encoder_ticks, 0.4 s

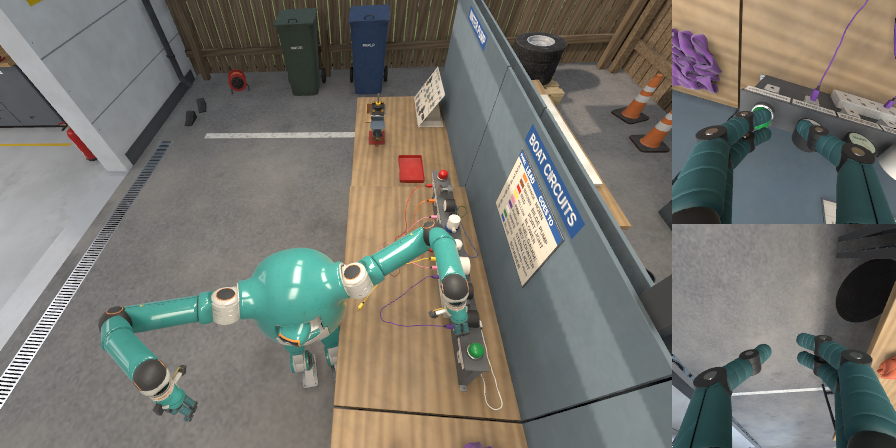R joints 125 109 -80 126 110 -100 -27, 341 -369 1155, 21 -9 -97, 33 94 -2, 28, tips 0 -23 145, 12 22 147, -12 22 147. L joints 114 131 -75 120 103 -107 11, 259 524 1154, 14 20 -97, -99 6 -13, 28, tips 0 23 145, 12 -22 147, -12 -22 146. Torso joints 466. Base. Camera 572 131 2197, -62 6 -78, 18 98 -7
3467,3287,1137,3476,3302,911,1743,28,0,-23,145,12,22,147,-12,22,147,3351,3542,1200,3415,3222,834,2172,28,0,23,145,12,-22,147,-12,-22,146,466,0,0,2048

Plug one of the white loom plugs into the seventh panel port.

3466,3287,1137,3476,3302,911,1743,28,0,-22,146,12,22,147,-12,23,147,3239,3607,1220,3314,3152,845,2394,28,0,23,145,12,-23,146,-12,-22,146,466,0,0,2048
